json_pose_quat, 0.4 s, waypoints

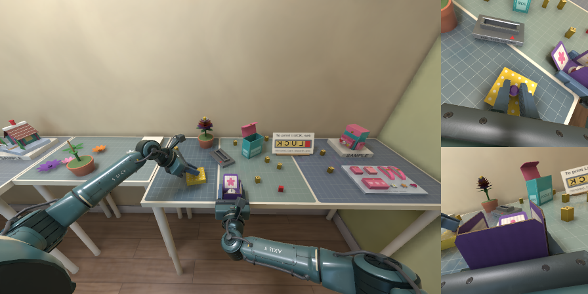R 548 110 720, 96 27 -1, 27 -96 0, 66. L 570 264 748, 49 -49 -72, -71 -70 0, 17. Base. Camera 114 25 1203, 80 23 -56, 28 -96 0
{"right": {"position": [0.548, 0.110, 0.720], "rotation": [0.096, -0.705, -0.098, -0.696], "gripper": 0.066}, "left": {"position": [0.570, 0.264, 0.748], "rotation": [0.142, 0.857, -0.358, 0.344], "gripper": 0.017}, "base": [0.000, 0.000, 0.000]}

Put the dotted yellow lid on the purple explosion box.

{"right": {"position": [0.549, 0.110, 0.720], "rotation": [0.097, -0.704, -0.098, -0.696], "gripper": 0.064}, "left": {"position": [0.576, 0.244, 0.778], "rotation": [0.185, 0.862, -0.359, 0.305], "gripper": 0.011}}
